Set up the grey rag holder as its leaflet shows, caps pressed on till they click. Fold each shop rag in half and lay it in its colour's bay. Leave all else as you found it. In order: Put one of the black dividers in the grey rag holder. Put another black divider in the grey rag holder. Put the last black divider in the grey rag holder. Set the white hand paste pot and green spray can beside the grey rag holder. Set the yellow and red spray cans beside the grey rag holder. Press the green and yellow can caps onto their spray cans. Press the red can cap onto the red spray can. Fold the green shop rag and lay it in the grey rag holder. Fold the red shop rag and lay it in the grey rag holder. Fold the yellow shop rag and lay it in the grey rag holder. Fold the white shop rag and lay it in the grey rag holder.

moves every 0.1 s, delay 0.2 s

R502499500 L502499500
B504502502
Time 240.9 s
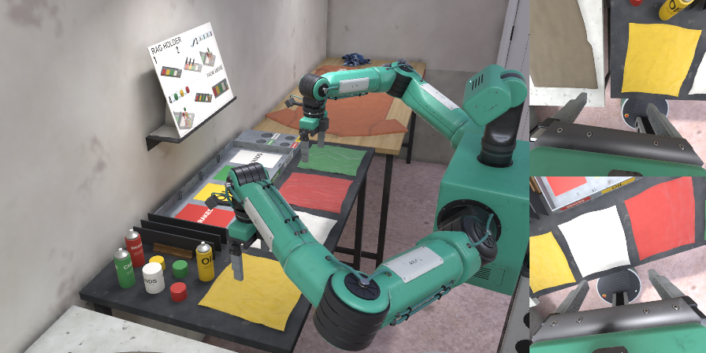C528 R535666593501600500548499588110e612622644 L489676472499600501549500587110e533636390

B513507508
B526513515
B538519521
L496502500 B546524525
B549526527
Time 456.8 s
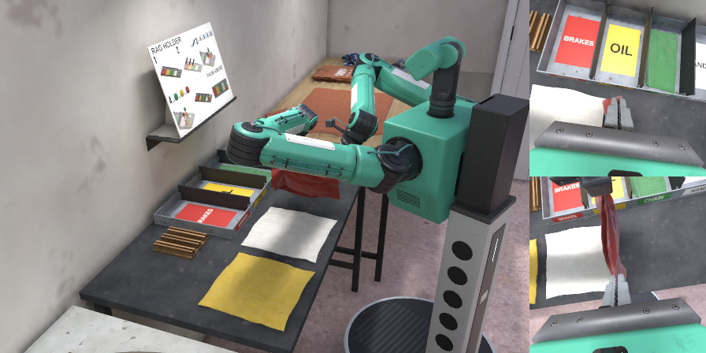C528 R549692604458589516535499594003e592625684 L503691623454587519536499593003e486629531

B472558500
B474554500
B477548499
B480541499
B484533500
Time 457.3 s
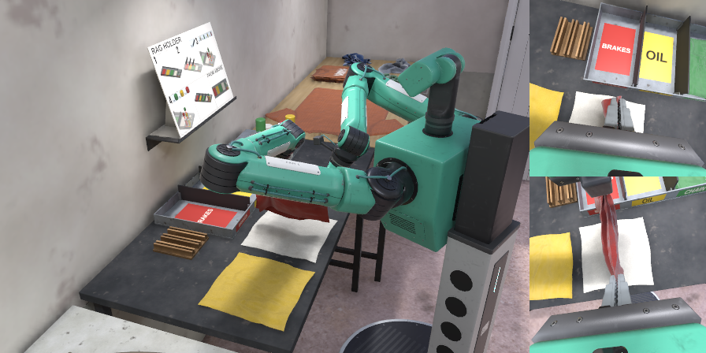C528 R537692571458589517535499594003e580625651 L490691590454587519536499593003e474629499

B488524500
R502499501 B493515500
hold
hold
hold
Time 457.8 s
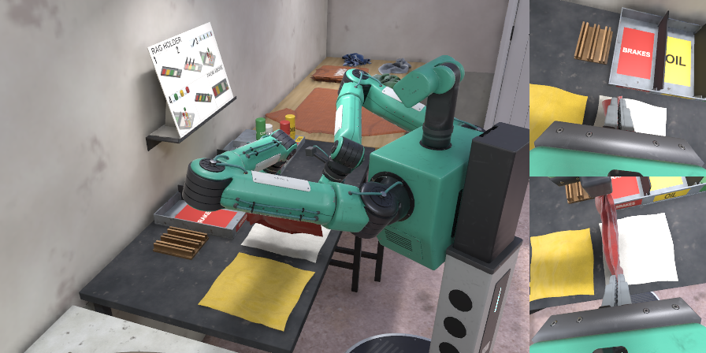C528 R531692555458589517535499594003e574625635 L484691573454587519536498593003e467628482

hold
hold
R501499499
hold
hold
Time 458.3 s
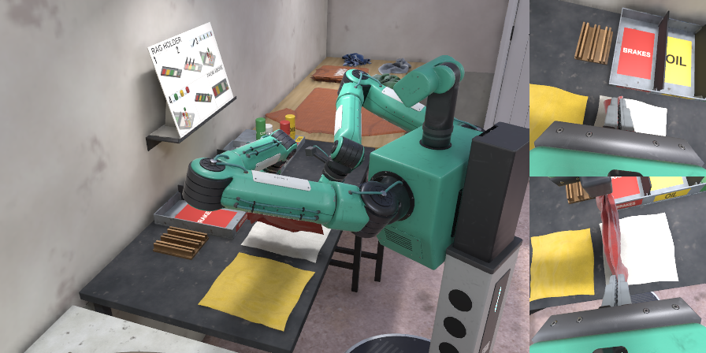C528 R531692555458589516535499594003e573625634 L484691573454587519536499593003e467629482

L502499501
hold
hold
hold
hold
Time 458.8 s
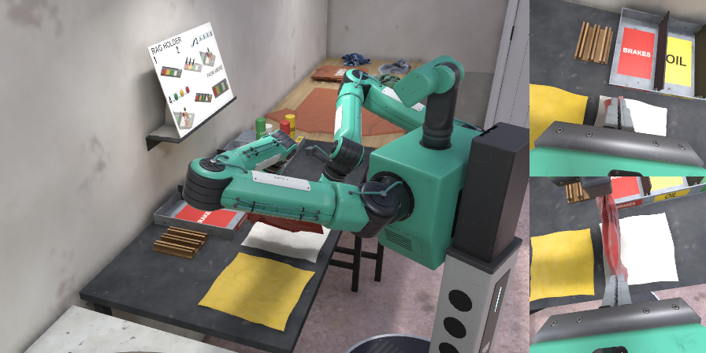C528 R531692555458589516535499594003e574625635 L484691573454587519536499593003e467629482

hold
hold
hold
hold
hold
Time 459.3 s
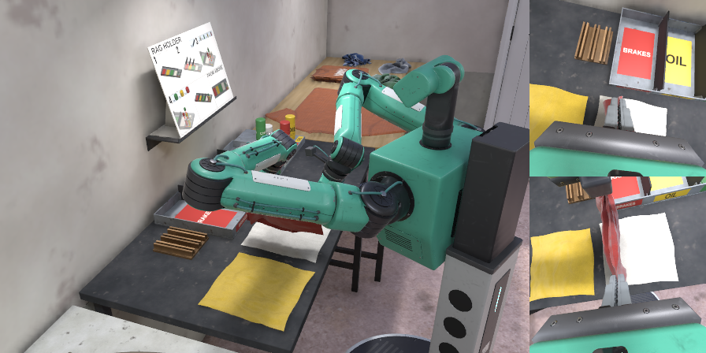C528 R531692555458589516535499594003e574625635 L484691573454587519536499593003e467629482

hold
hold
hold
hold
hold
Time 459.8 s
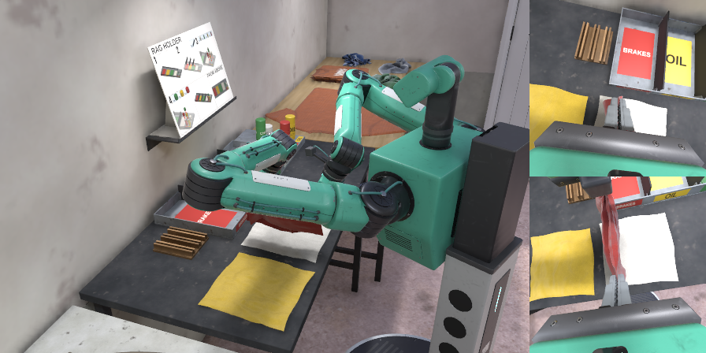C528 R531692555458589516535499594003e574625635 L484691573454587519536499593003e467629482

hold
hold
hold
hold
hold
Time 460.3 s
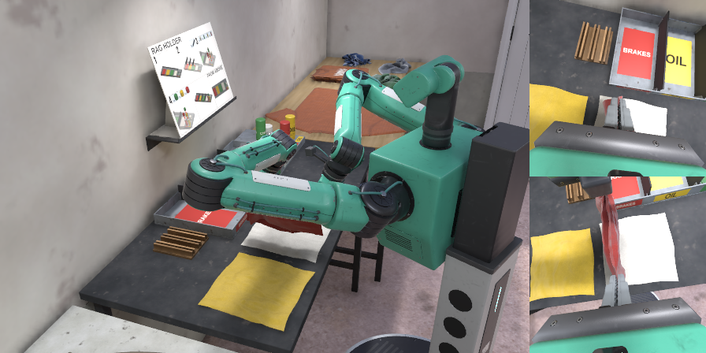C528 R531692555458589516535499594003e574625635 L484691573454587519536499593003e467629482

hold
hold
R503499503 L502499503
R504499507 L504499507
R506500514 L506499514
R509500521 L508499521
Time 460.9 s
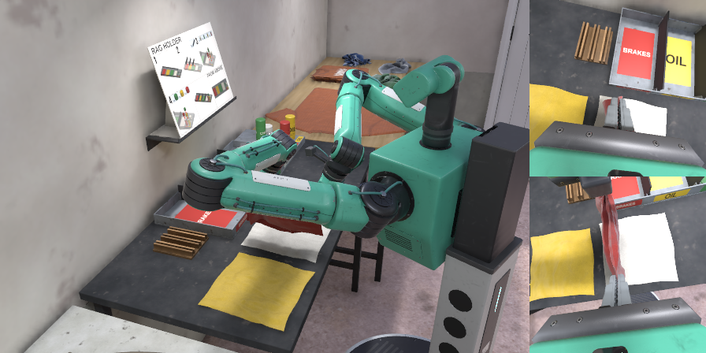C528 R531692555458589517535499594003e574625635 L484691574454587519536499593003e467628483

R511500529500500501500 L510500529500500501500
R513499535 L513500534
R515499539 L514499539e506491545
R515500541501500500500 L514499541501500501500e508492546
R511501542 L510500542e509496544
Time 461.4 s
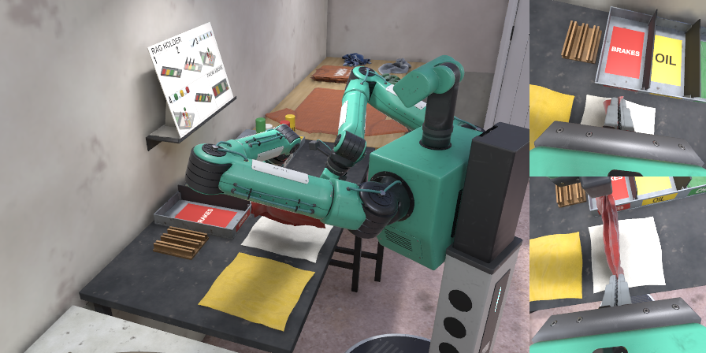C528 R534692568457589516535500594003e583625647 L488691587454587519536499593003e467626498

R504501542501500501500 L503501541501500502500e509500539
R493502539 L492501539e507503531
R485502536 L483502536501500502500e505506524
R477502532500500501500 L476502531e503507517
R472502528 L472503526501500502500e501508512
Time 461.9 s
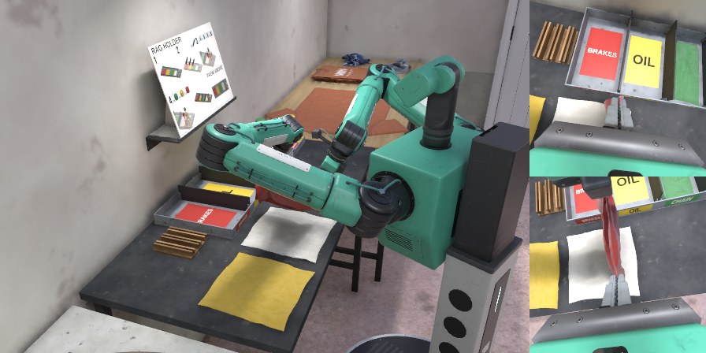C528 R536693591456588517535500594003e600629663 L490692609452586519536499593003e471623520

R470502524501500501500 L469502524502500502500e500508509
R469501522 L468503522502501503500e500509509
R468501519501500502500 L468503520502501503500e500509508
R467500518 L467503518502500504500e500509507
R466500516501500502500 L466504517502500504500e500509507
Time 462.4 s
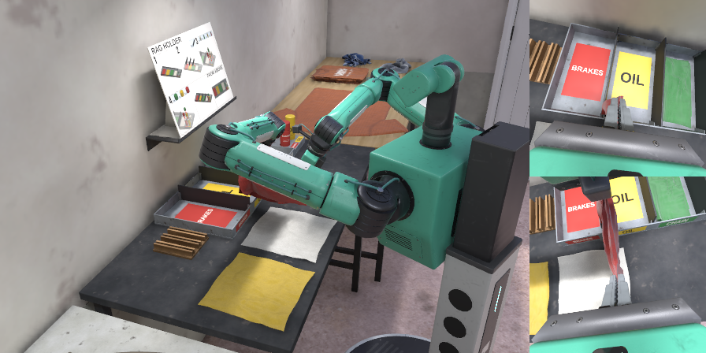C528 R521695605455588517535499594003e604633667 L474694623450584520536499593003e471627527

R466499514501500503500 L466504516502500504500e500510508
R466499513 L466504515502500504500e501509509
R467499514501500502500 L466504514502500504500
R468499513501500502500 L467504513501500504500
R469500512 L469503513501500503500
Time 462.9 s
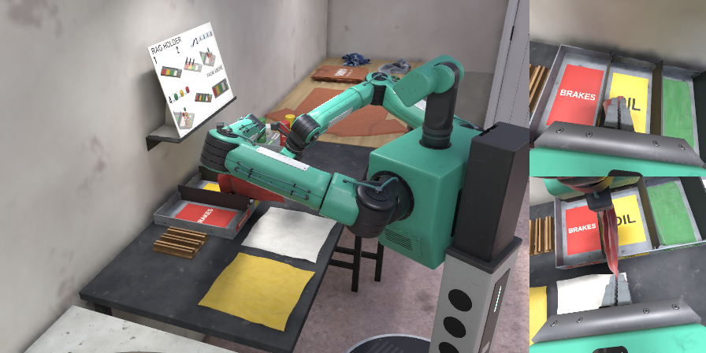C528 R501695614452586518535500594003e598636664 L455697632445581522536499593003e471631530

R471500510 L471503513
R473500509500500501500 L473504512
R475500509 L474503511e504509513
R475501508 L475503510e504509511
R477503504500500500500 L476502506e503509510
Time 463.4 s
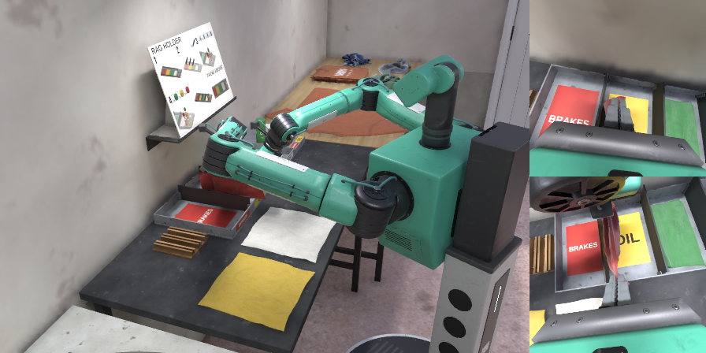C528 R484696621451585519535499594003e590640659 L438699639443579523535499594003e471637534

R480505498 L479503501
R486507491499500499500 L485502493
R491508485499500498500 L491500487500500500500
R494508480 L494500483
R495508479499500499500 L494501482500500499500
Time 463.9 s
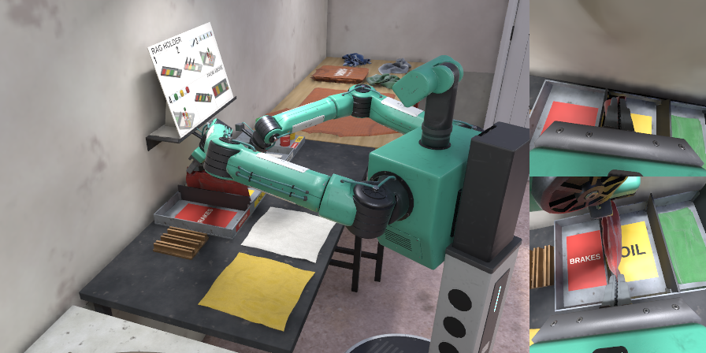C528 R472699623452586518535500594003e583643653 L426702640443579523535499594003e472640536

R494507479499500498500 L493502481
R493506478 L493504480499500499500
R493507478 L494507481499500498500e495502488
R494510479499500499500 L495509482499500498500
R496513482 L496512485499500498500
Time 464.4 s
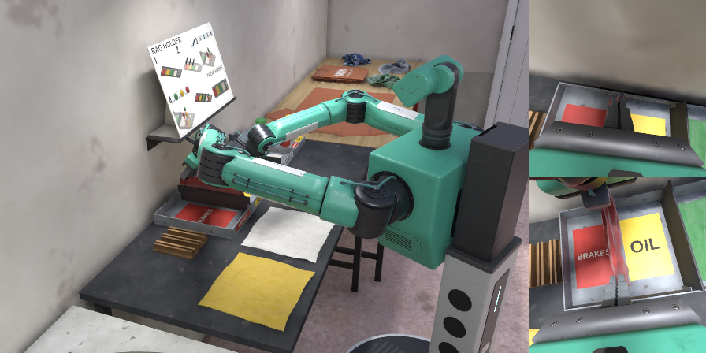C528 R468704613454587518535499594003e576646646 L421703630444580522536499593003e468640527

R497516485499500499500 L497517487499500497500
R497517487 L497518488499500497500
R497518488500500499500 L497518489498500497500
R497518488500500499500 L497518489
R497518488 L497517489499500498500
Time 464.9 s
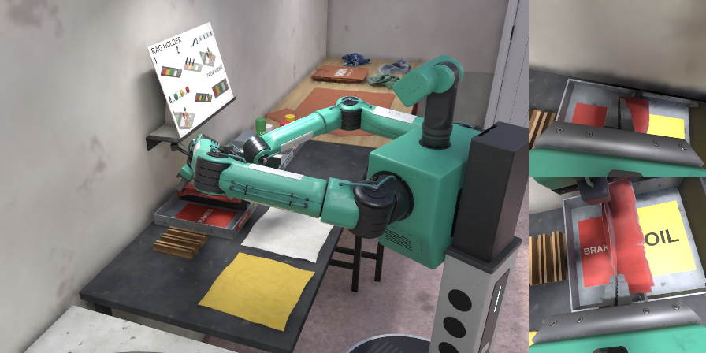C528 R465712604456588517535500594003e571650640 L419711622448583521535498593003e466643521

R497516488499500499500 L497516488499500497500e498508498
R496513487 L496513488499500497500e499505496
R496509487 L496509488499500497500
R497506487 L496506488499500497500
R497503488 L496503487499500498500
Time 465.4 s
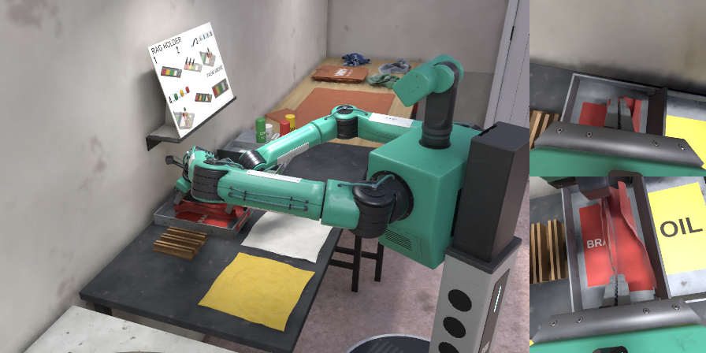C528 R463721598458589516535500594003e567656634 L416721616452586519535499594003e464647518

R497502488 L497502488499500498500
R497501490 L498501490
R498501492 L498501492499500499500
L499500496
hold
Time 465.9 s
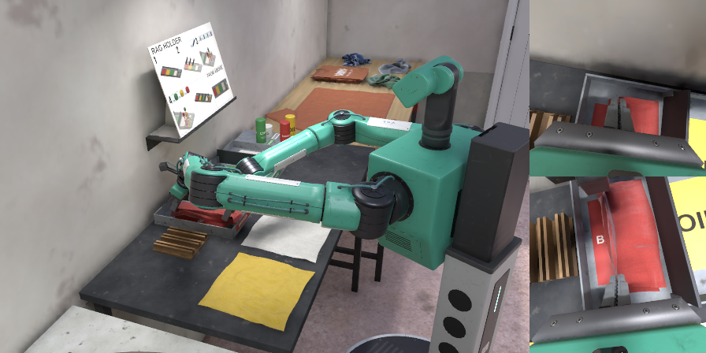C528 R461724592458589516535500594003e564658629 L414723610456588518535498594003e463649514

hold
hold
hold
R502498499500500500523 L501498499500500500523
R502497499
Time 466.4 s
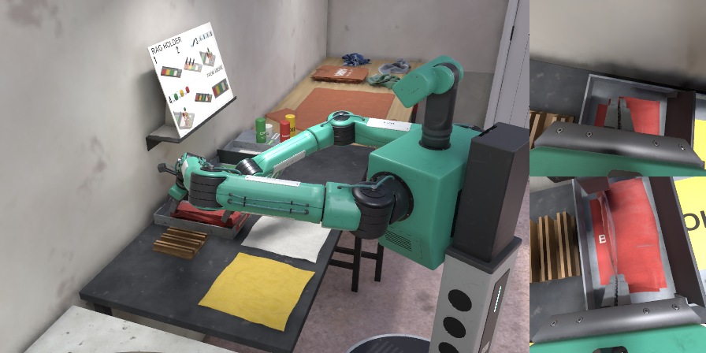C528 R460724591457589516535500594003e563658628 L413724609457589517535499594003e463649513

R501497500 L502497499
R501497500 L502496499
R501495499 L501495499
R501492498 L501492498500500501500
R502488497 L501488497
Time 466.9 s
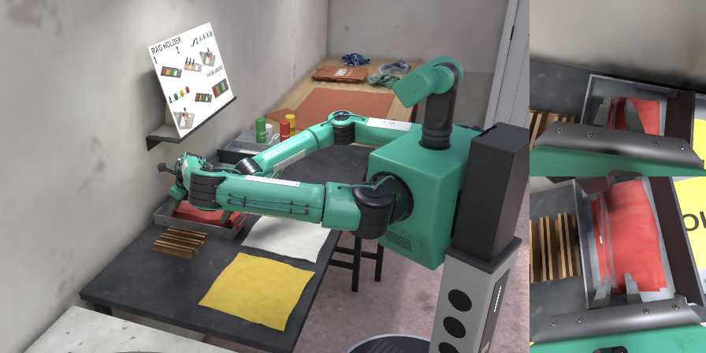C528 R460724590458589516535500594026e563658628 L413723608457589517535499594026e463649513

R502485495 L502484495501500502500
R504482494 L504481493
R507480492 L507480492501500502500e500489490
R516479490 L516480490
R525480488 L525481487
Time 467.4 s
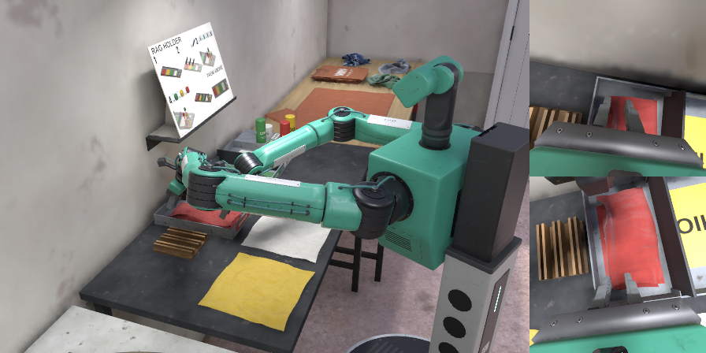C528 R461717588458589516535500594026e563654627 L414716606455587518535499593026e463646509

R532481486 L532481486
R535483485 L534482486
R532485486 L532486487
R527488489 L527488489e501492491
R519491492 L519491493
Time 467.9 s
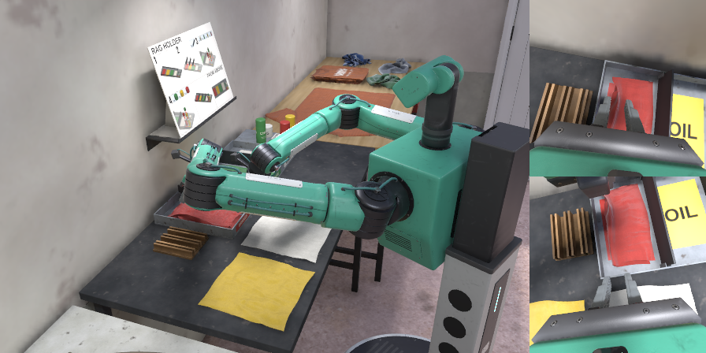C528 R476707582457589516535500594026e567645634 L429706600454587519535499593026e463640499

R512494495 L512494496
R506497498 L507497498
L503498499
hold
hold
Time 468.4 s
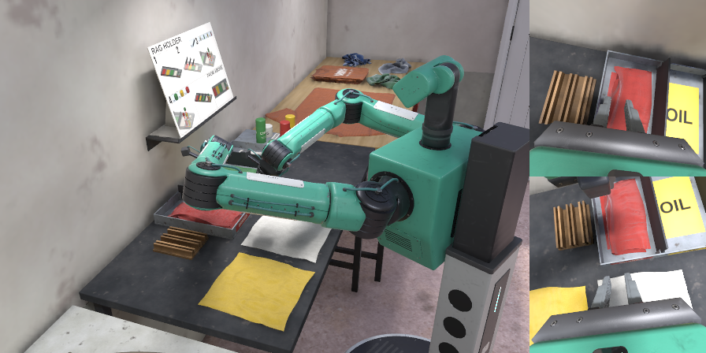C528 R483704579457589516535500594026e570642637 L436703597454587519535499594026e464637495

hold
B496507502
B490518507
B483531511
R500499494 B477542515
B473549517
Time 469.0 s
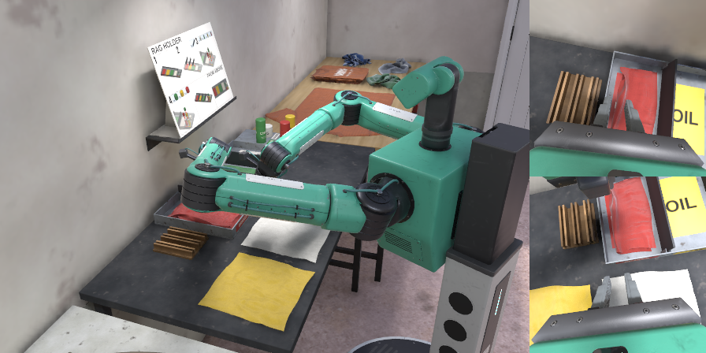C528 R481704573457589515533500594026e568642632 L434703590454587517534499594026e463637490

B471551518
B472550518
B474546516
B479538514
B484528510
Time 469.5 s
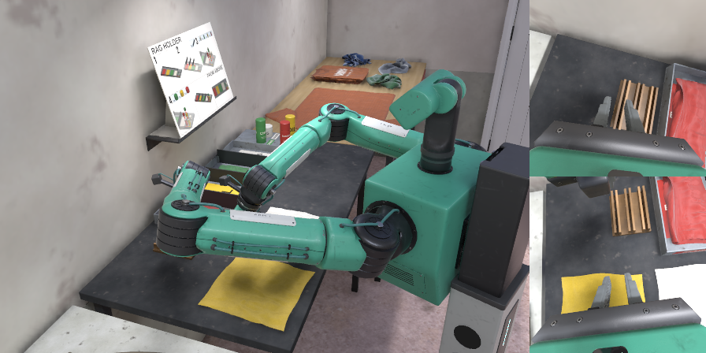C528 R469704533457589513527499596026e553642601 L421703548453587515528499596026e457637453

B492516506
hold
hold
hold
hold
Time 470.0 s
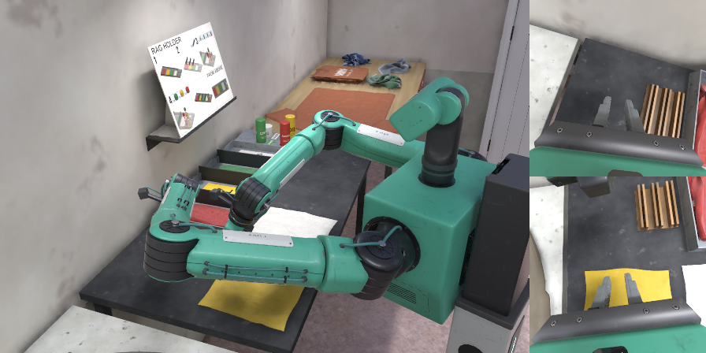C528 R465704519456589512525500597026e546642586 L417703532452587514526499597026e455637434

hold
hold
hold
hold
R506500498500500500536 L506499499500500500536
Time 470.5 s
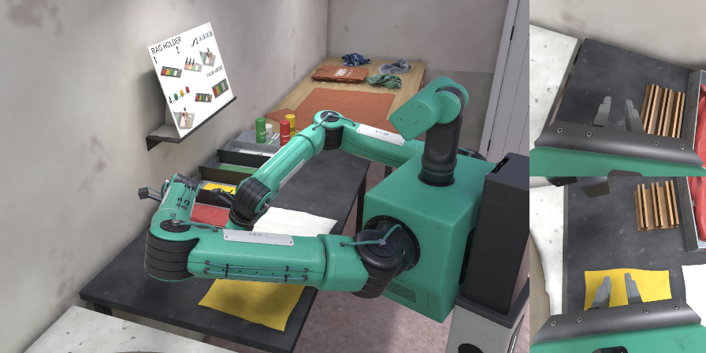C528 R465704519456589512525500597026e546642585 L417703532452587514526499597026e455637434

R512501495500501500500 L513500496500501500500
R522502491500502500500 L523502494500502500500
R531503488500503500500 L532504493500503500500
R537505486500504500500 L539505492500504500500
R541506484500505500500 L543505492500505501500e501499493
